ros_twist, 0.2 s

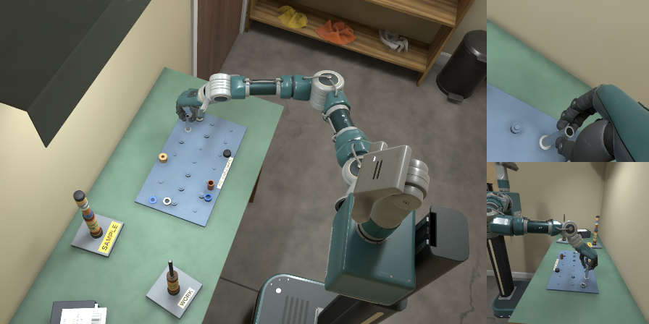R 605 -429 82, 0 3 -100, 98 -20 -1, 7, tips 15 36 123, 24 58 125, 6 58 125, -10 40 61, -21 40 55. Camera 335 460 1332, 3 -52 -85, -97 -22 10

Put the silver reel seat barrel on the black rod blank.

twist: {linear: {x: 0.000, y: 0.000, z: 0.000}, angular: {x: 0.00, y: 0.00, z: 0.00}}
gripper: {position: 0.000}
thumb: {thumb_x: 0.000, thumb_y: 0.000, thumb_z: 0.000}
index: {index_x: 0.000, index_y: 0.000, index_z: 0.000}
middle: {middle_x: 0.000, middle_y: 0.000, middle_z: 0.000}
ring: {ring_x: 0.001, ring_y: 0.005, ring_z: -0.011}
little: {little_x: -0.003, little_y: 0.001, little_z: -0.008}
